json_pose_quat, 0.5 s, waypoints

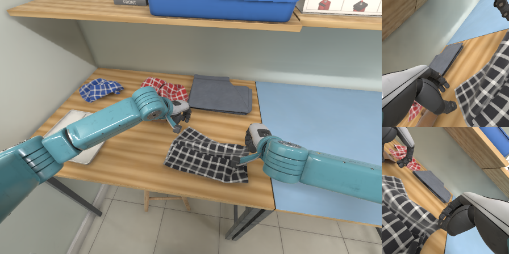R 502 -127 875, 25 0 -97, 97 0 25, 0, tips 16 41 122, 22 56 125, 4 55 124. L 577 111 857, 10 -2 -100, -92 39 -10, 36, tips 15 -21 125, 21 -72 126, 4 -72 125. Base. Head 9 49. Camera 156 12 1332, 65 10 -75, 15 -99 0
{"right": {"position": [0.502, -0.127, 0.875], "rotation": [0.089, 0.702, 0.701, 0.089], "gripper": 0.000, "thumb": [0.016, 0.041, 0.122], "index": [0.022, 0.056, 0.125], "middle": [0.004, 0.055, 0.124]}, "left": {"position": [0.577, 0.111, 0.857], "rotation": [0.035, -0.553, 0.832, -0.034], "gripper": 0.036, "thumb": [0.015, -0.021, 0.125], "index": [0.021, -0.072, 0.126], "middle": [0.004, -0.072, 0.125]}, "base": [0.000, 0.000, 0.000], "head": [0.151, 0.851]}

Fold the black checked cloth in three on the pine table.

{"right": {"position": [0.502, -0.127, 0.876], "thumb": [0.017, 0.054, 0.117], "index": [0.021, 0.045, 0.120], "middle": [0.005, 0.052, 0.123]}, "left": {"position": [0.601, 0.100, 0.838], "rotation": [0.007, -0.489, 0.872, -0.012]}}
